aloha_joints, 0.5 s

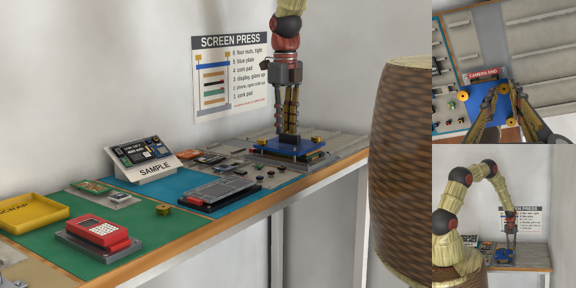R joints 30 38 36 75 0 31 163, 567 -303 69, 0 0 -100, -21 -98 0, 26. Torso joints 418. Base. Camera -94 852 366, 60 -76 -25, -79 -61 -2
[0.515, 0.662, 0.633, 1.306, -0.001, 0.538, 2.840, 0.20, 0.418, 0.000, 0.000, 0.000]

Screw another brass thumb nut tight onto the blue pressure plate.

[0.514, 0.667, 0.632, 1.302, 0.000, 0.540, 2.940, 0.15, 0.418, 0.000, 0.000, 0.000]
